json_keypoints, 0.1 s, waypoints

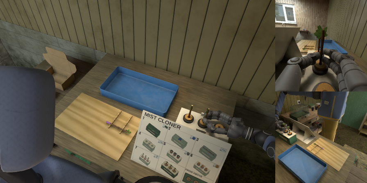R 628 -463 190, 37 92 -14, 93 -37 0, 3, tips 0 -13 176, 15 13 178, -15 12 179. Base. Camera -39 -230 1068, 67 13 -74, 18 -98 -1
{"arm": {"points": [583.5, -572.8, 206.5, 616.9, -458.2, 189.5, 638.6, -466.9, 189.6], "thumb": [0.0, -13.3, 176.1], "index": [15.2, 13.1, 178.1], "middle": [-15.2, 12.1, 178.8]}, "base": [0.0, 0.0, 0.000]}

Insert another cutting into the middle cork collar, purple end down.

{"arm": {"points": [583.2, -572.9, 206.7, 614.1, -457.3, 189.7, 640.6, -467.9, 189.8], "thumb": [0.0, -16.8, 176.5], "index": [15.2, 16.5, 178.4], "middle": [-15.2, 15.4, 179.1]}}
